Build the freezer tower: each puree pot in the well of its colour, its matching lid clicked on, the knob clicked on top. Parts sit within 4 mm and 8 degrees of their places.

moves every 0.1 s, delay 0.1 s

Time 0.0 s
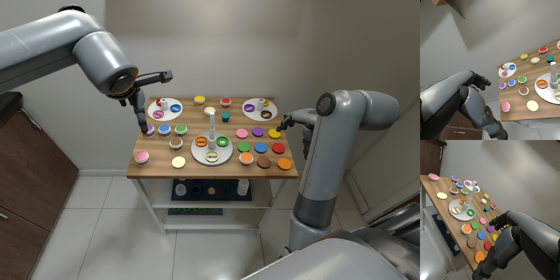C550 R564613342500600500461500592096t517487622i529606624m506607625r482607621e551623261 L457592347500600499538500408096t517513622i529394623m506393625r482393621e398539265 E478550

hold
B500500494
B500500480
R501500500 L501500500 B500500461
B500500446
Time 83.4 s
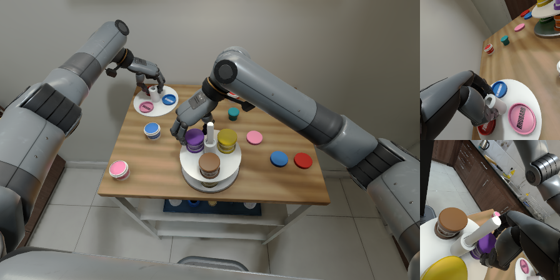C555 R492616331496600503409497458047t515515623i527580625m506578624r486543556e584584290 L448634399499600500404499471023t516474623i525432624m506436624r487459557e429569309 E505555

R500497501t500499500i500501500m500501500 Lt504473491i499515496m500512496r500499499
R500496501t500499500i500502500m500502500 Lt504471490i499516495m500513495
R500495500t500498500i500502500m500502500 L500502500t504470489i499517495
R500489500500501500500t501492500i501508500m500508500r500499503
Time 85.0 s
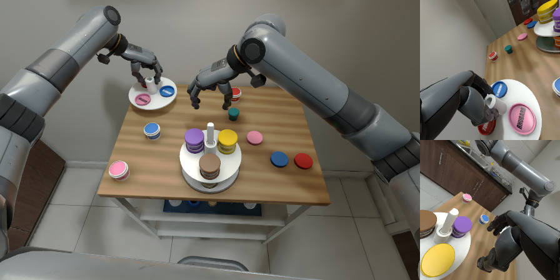C555 R505603349499600502401498517063t517507623i527586625m506587624r487540567e592578288 L450618392499600500406499466024t516474623i525432625m506435625r486457556e414568302 E505555

R519516532500518500500 L522471463500493499500t504471490
R519518533500518500500 L526471464499492499500
R519519535500518500500 L528472467499492499500
R518520536501518500500 L530471470499492499500
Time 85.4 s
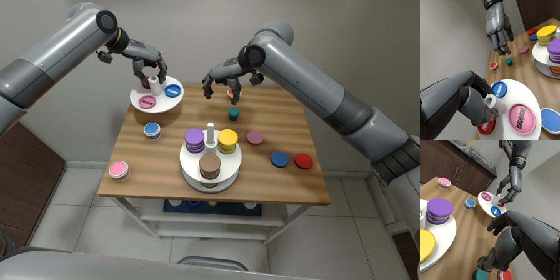C555 R513610363499600501410499543063t517507623i527586625m506587624r487540567e592580288 L460605377499600500411499455023t516474623i525432624m506436624r486457556e400568290 E505555

R517521537501518500500 L531471471499493500500
R517521538500518500500 L532471472500493500500e495487499
R517521538500518500500 L533471473500493499500e498488502
R516521539500518500500 L534472474499493499500
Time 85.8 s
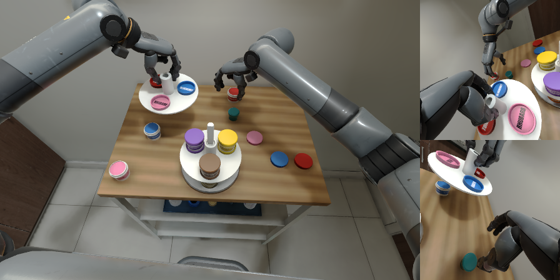C555 R521619380499600500424499566063t517507623i527586625m506587624r487540567e588581289 L473592364499600501416499445023t516474623i525432624m506436624r486457556e395564287 E505555

R513519538501517500500 L534472474499493499500
R511517536501516500500 L534473473500493500500
R508512527501512499500 L534476471500494500500
R504507517501507499500 L534479468499494499500
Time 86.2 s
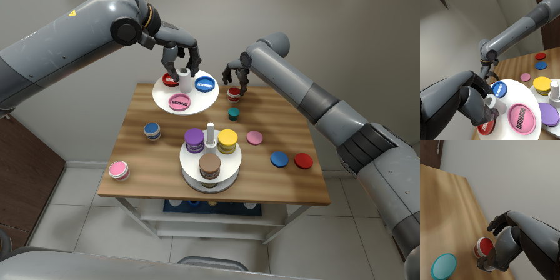C555 R526627396499600500443500582063t517507623i527586625m506587624r487540567e578579294 L488580353499600500423500437023t516474623i525432624m506436624r486457556e397560290 E505555

R502503508501504500500 L532483463499493499500
L528489459500493500500
L520498458500495500500
L513505459500496500500
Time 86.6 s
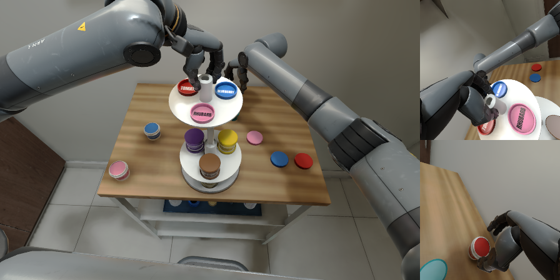C555 R527628399499600500447499585063t517507623i527586625m506587624r487540567e574578296 L501574337500600500429500429023t516474623i525432624m506436624r486457556e402559296 E505555

L506508468500497500500
L501507480e511534499
L499505491499499500500e515540499
L500502498e510520500
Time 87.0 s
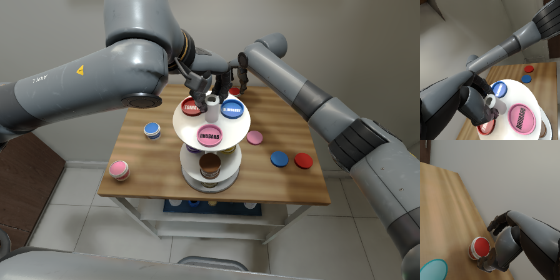C555 R527628399500600501447499585063t517507623i527586625m506587624r487540567e574578296 L504577324500600500432500427023t516474623i525432624m506436624r486457556e404565296 E505555

Le503504501
hold
hold
hold
L500499499e502504500
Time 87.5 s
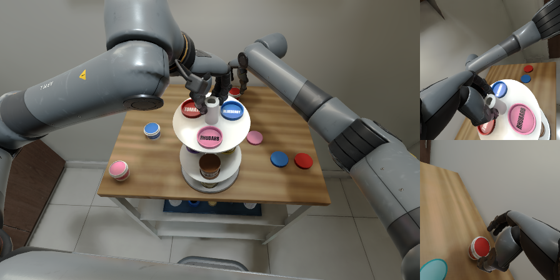C555 R527628399500600501447499585063t517507623i527586625m506587624r487540567e574578296 L504578324500600500432500426023t516474623i525432624m506436624r486457556e407570296 E505555

L500498499e506510500
L500498499e505508500
hold
hold
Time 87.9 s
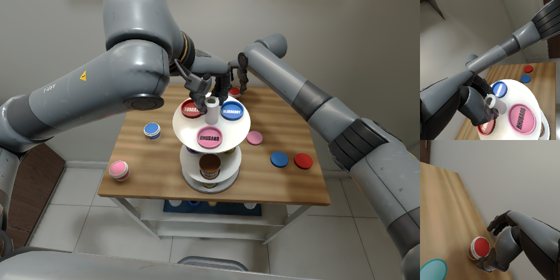C555 R527628399500600501447499585063t517507623i527586625m506587624r487540567e574578296 L504578324500600500432500427023t516474623i525432624m506436624r486457556e408573295 E505555

L499502500500499500500
L499505500500498501500
L499507499e503509498
L500508499e505514497
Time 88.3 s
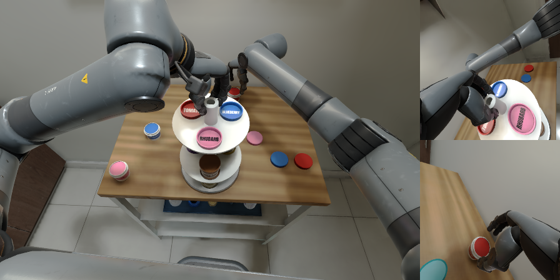C555 R527628399500600501447499585063t517507623i527586625m506587624r487540567e574578296 L503579324499600500433499425023t516474623i525432624m506436624r486457556e408574295 E505555

L500509500e504514496
L500509500e503512495
hold
L500501500
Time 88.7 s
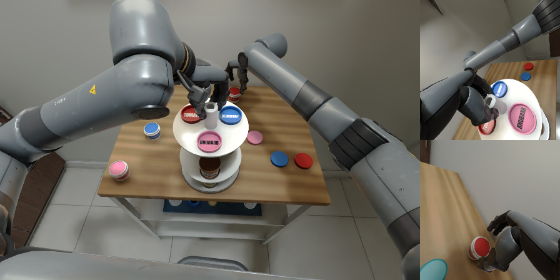C555 R527628399500600501447499585063t517507623i527586625m506587624r487540567e574578296 L503582324499600500433499425023t516474623i525432624m506436624r486457556e410579293 E505555

hold
hold
R500509500 L500509500e500508495
R500517500500500499500 L500520500e498513490
